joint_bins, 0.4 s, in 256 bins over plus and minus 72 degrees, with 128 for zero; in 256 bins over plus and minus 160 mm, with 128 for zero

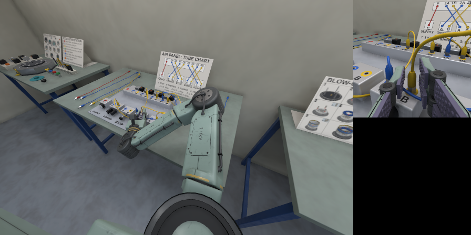R joints 2 102 -117 129 6 -103 -60, 659 368 901, 95 31 -9, 31 -95 2, 20. Torso joints 621. Base. Camera 234 24 1354, 69 22 -69, 30 -95 0

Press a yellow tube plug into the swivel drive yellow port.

128 129 129 130 129 127 127 45 128 128 128 128
